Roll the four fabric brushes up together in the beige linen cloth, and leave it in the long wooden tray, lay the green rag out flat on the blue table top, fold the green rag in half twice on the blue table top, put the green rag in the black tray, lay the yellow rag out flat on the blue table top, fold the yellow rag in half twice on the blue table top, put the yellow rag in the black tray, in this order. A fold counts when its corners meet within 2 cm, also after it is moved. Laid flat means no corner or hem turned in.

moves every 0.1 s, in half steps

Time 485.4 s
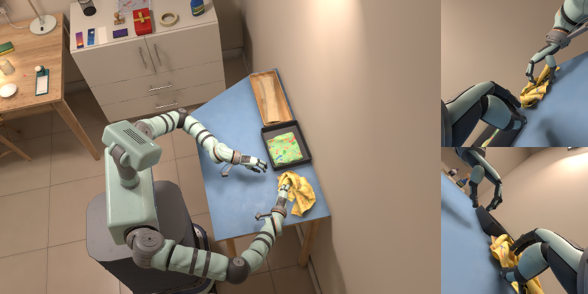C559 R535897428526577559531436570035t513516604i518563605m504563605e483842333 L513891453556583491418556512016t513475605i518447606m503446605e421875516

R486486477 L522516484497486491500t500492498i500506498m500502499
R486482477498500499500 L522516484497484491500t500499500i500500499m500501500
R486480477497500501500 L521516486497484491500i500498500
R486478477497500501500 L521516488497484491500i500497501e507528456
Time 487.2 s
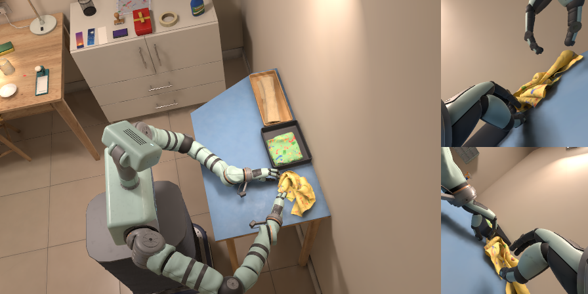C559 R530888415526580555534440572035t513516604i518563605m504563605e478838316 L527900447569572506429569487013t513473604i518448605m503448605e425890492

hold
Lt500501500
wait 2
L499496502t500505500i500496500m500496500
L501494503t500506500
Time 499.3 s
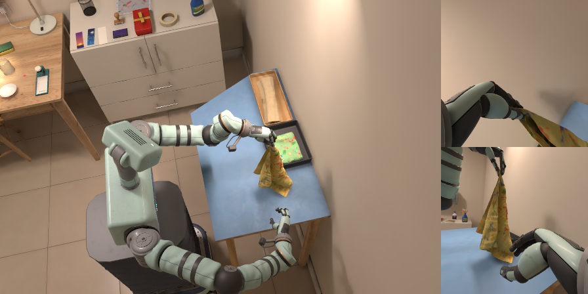C559 R522878395464565567562463570031t513518604i518561605m504561605e478813318 L520818442540591499409540504000t511466606i518456606m503459606e461850476

R503500509510500528500 L497488501
R503500509513502527500 L497488503
R503500509513502527500 L497486501
R501500511513502527500 L497486501
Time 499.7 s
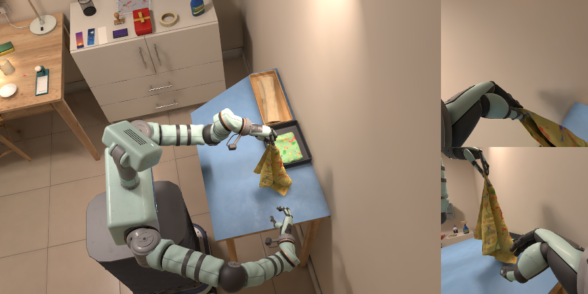C559 R523878397450548572570473566031t513518604i518561605m504561605e481818322 L521816442540591498409540504000t511466606i518456606m503459606e462848475

R501500511513504527500 L497488501
R503500511513504527500 L497488501
R503498511513504525500 L497486501501502498500
R502500513515504526500 L497486501
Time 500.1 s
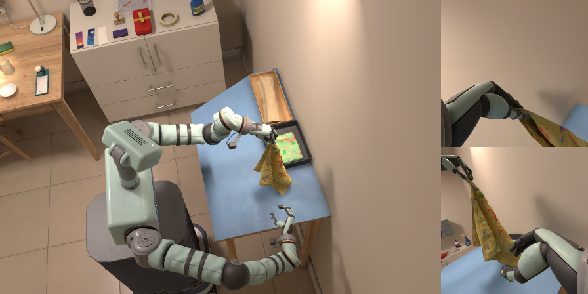C559 R524878400444529578576481562031t513518604i518561605m504561605e482823325 L521814442541591498409541505000t511466606i518456606m503459606e462846475

R502500513515504526500 L497486501
R500502513515506526500 L498488499
R500500513515506526500 L498488499
R500500513513506525500 L497488501
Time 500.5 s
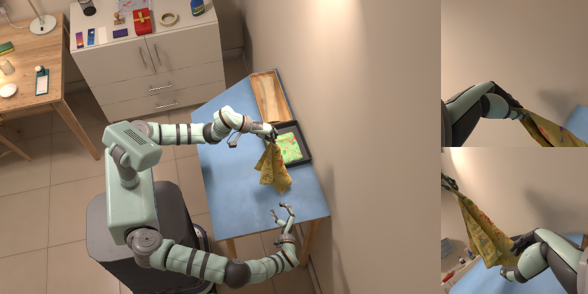C559 R525878403443508582582491557031t513518604i518561605m504561605e483829328 L522812442541591498409541505000t511466606i518456606m503459606e463845475

R501500511510506520500 L497488501498502499500
R501500511510506516500 L497490501
R500498508507504511500 L496492501500500500500
R496496505505502506500 L496494501
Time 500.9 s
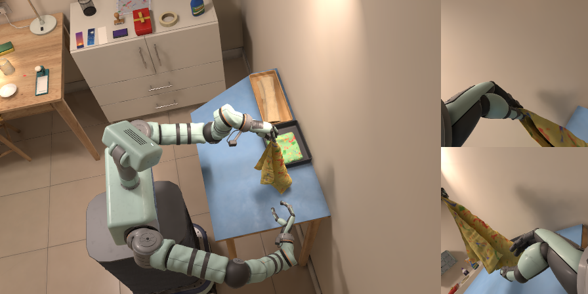C559 R526878405446497584584496554031t513518604i518561605m504561605e483833329 L522810442541591498409541505000t511466606i518456606m503459606e463843475

R497496501
hold
hold
hold
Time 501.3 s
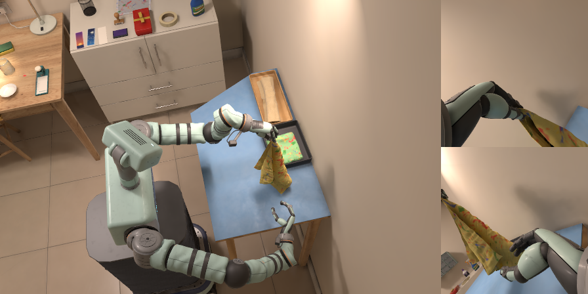C559 R526878404446496584584496554031t513518604i518561605m504561605e483833329 L522810441541591498409541505000t511466606i518456606m503459606e463843475

hold
hold
R496496505499500502500t500501500i500499500m500499500 L495496503500506500500
R495498511501500503500t500503500i500498500 L497496503500510500500
R495500517503498503500t501507499i500495499m500498500 L497498503500514500500
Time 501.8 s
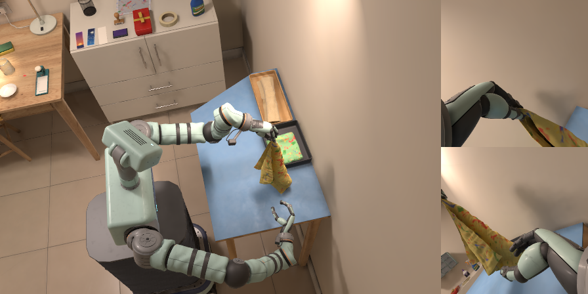C559 R526878405446496584584497554030t513518604i518561605m504561605e483833329 L522810442541591497409541508000t511466606i518456606m503459606e463843476

R494500519505498504500t500501500i500499500m500500501 L497498503500518500500
R494500519505498504500t500505499i500496499m500498500 L497496501500520500500
R496502520505498504500t499497501i500502501m500499500 L496496501498520499500
R493502521505498506500 L495496503498520499500
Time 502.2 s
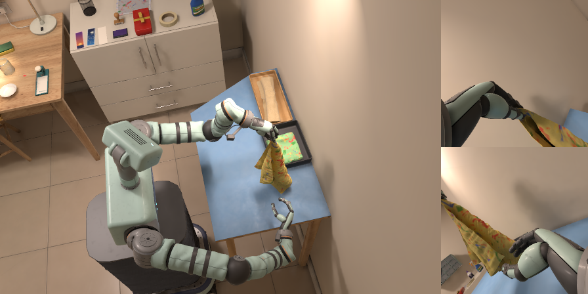C559 R525879409445491583584497555023t513523604i518557605m504560605e484837333 L522810442540591491411541520000t511466606i518456606m503459606e462844478

R494500519505498506500t500496501 L497496503500520500500
R494500519505496504500m500501500 L497498501500520500500
R493502521505498504500 L497498501500520500500
R493502521505498506500 L497496503500520500500
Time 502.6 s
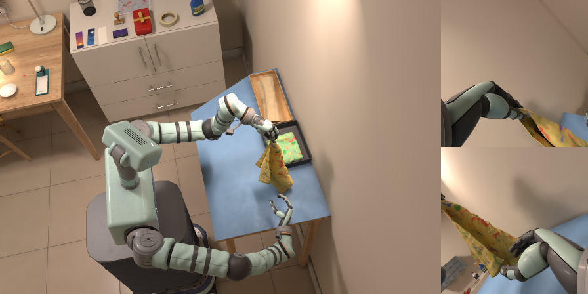C559 R524880414444485581582498557028t513519605i518560606m504560605e484840336 L522810442538591484416541535000t511466606i518456606m503459606e462844480

R494500519505498506500 L497496503500522500500
R496500520505498504500 L497498501500520500500
R496500520505498504500 L497498501500520500500
R495500517505498504500 L497496501500520500500
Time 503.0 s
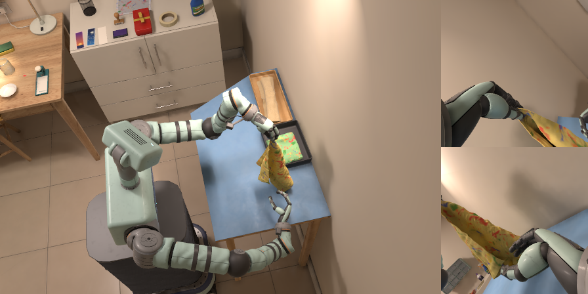C559 R524880418443481580581499558029t513519605i518560606m504560605e484843340 L522810442535591479422541547000t511466606i518456606m503459606e462844481

R493500515505498506500 L496496501498516499500
R494500513 L496496501498512499500
R495500511501500503500e500508521 L497496501500510500500
R496498505502500501500
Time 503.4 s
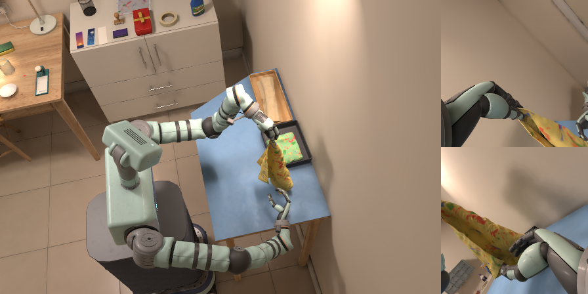C559 R523881421442476578581500559029t513519605i518560606m504560605e484845343 L522810442532591474428541556000t511466606i518456606m503460606e462844481

hold
L496498499
hold
hold
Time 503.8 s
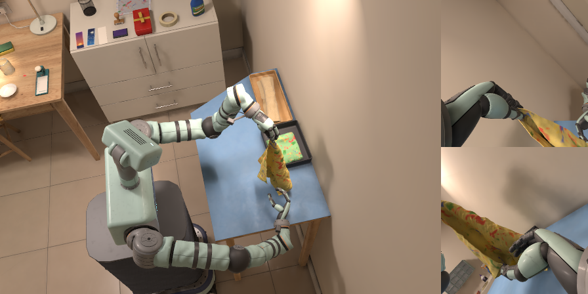C559 R523881421442476578581500559029t513519605i518560606m504560605e484845344 L522810442532591474428541557000t511466606i518456606m503460606e462844481

hold
R498496499
L496496499
hold
R496494499
hold
R498496499
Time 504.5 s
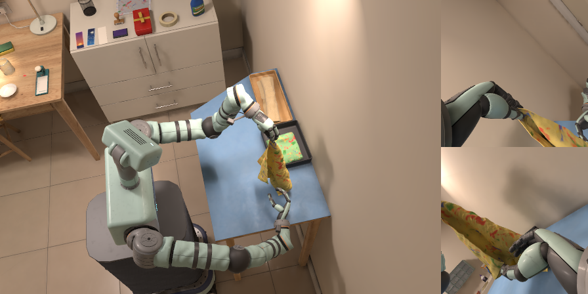C559 R523881421442476578581500559029t513519605i518560606m504560605e484845344 L522810442532591474428541557000t511466606i518456606m503460606e462844481

hold
hold
R494494506500498500500t500503500i500497500m500499500
R490492513500494500500t500504499i500497499
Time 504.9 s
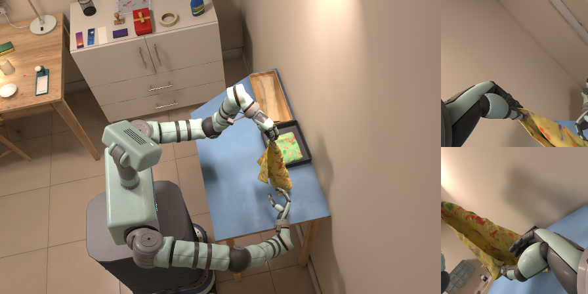C559 R523881421442476578580500559029t513519605i518560606m504560605e484845344 L522810442532591474428541556000t511466606i518456606m503460606e462844481

R486488519500492500500t500508499i500494499m500498500
R485488522500492500500t500501500i500499500m499500500
R482488524500494500500t500504499i500497499m500499499
R482486524500494500500t500497500i500502500m500498500
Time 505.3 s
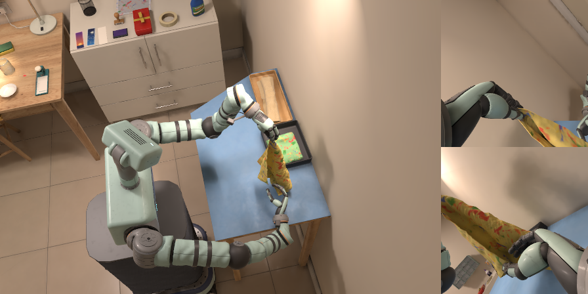C559 R521879426438476575577500564021t513524604i518556605m503559605e484844347 L522810442532591474428541556000t511466606i518456606m503460606e462844481

R482486524500494500500
R481488521500494500500t500497501
R484492518
R488494513
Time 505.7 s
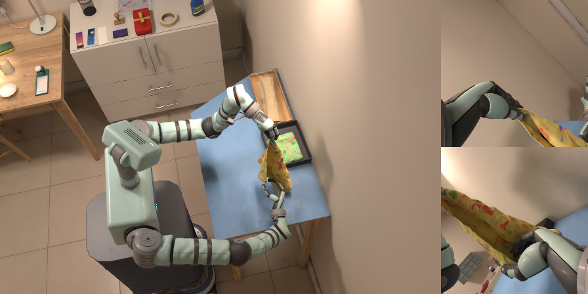C559 R517877431435476572574500567023t513522604i518557605m504557605e484843349 L521810442532591474428541556000t511466606i518456606m503460606e462844481

R492494506
hold
hold
hold
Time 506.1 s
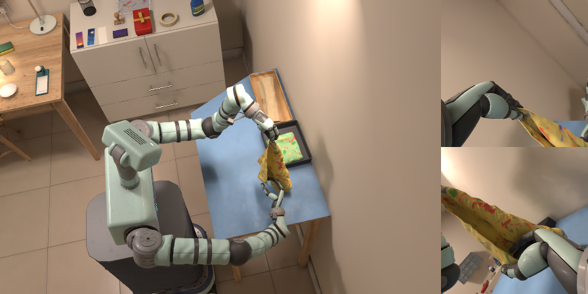C559 R516877432435476572574500567023t513522605i518557605m504557605e485843349 L521810442532591474428541556000t511466606i518456606m503460606e462844481

Rt500502500m500499500
Rt500506500i500497500m500495500
hold
Rt500506500i500496500m500495500
